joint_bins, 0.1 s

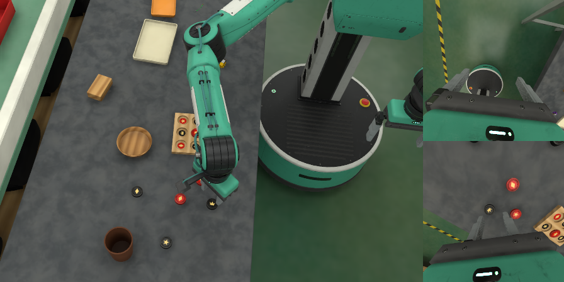R joints 77 44 -63 61 74 -101 54, 728 -446 50, -1 1 -100, -65 -76 0, 44. L joints 90 7 -64 79 84 -115 71, 603 -33 213, 0 0 -100, 0 -100 0, 110. Torso joints 518. Camera 1225 -471 1129, -51 0 -86, -11 99 7

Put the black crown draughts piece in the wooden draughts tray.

127 126 128 125 127 130 127 101 128 128 128 128 128 128 128 255 128
